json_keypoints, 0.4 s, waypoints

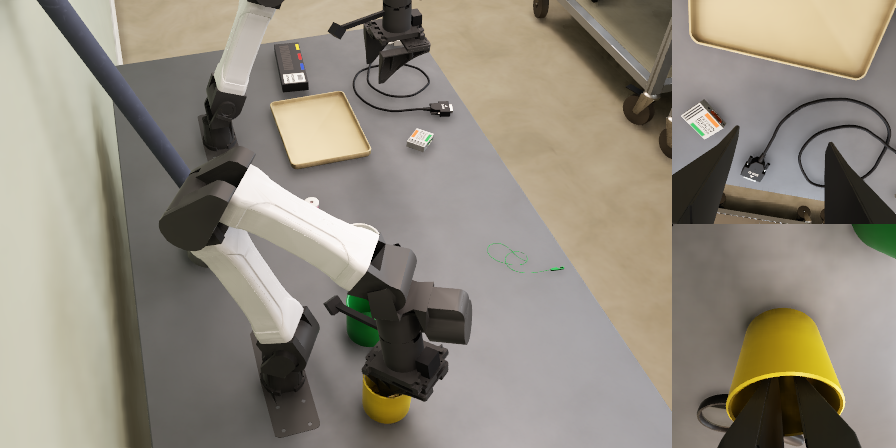R 198 -385 44, 13 -17 -98, 79 62 0, 14. L 398 293 124, 3 -2 -100, -1 100 -2, 75. Camera -31 -917 977, 19 67 -72, 96 -27 0
{"right": {"points": [182.5, -363.6, 161.5, 185.0, -395.0, 44.4, 211.6, -374.1, 44.3]}, "left": {"points": [394.3, 295.9, 244.0, 397.2, 340.8, 123.1, 398.4, 245.9, 125.1]}}

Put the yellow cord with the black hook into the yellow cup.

{"right": {"points": [180.1, -362.1, 190.4, 174.1, -396.3, 73.0, 212.3, -366.3, 72.3]}, "left": {"points": [394.3, 295.7, 244.0, 397.1, 340.6, 123.1, 398.3, 245.6, 125.1]}}
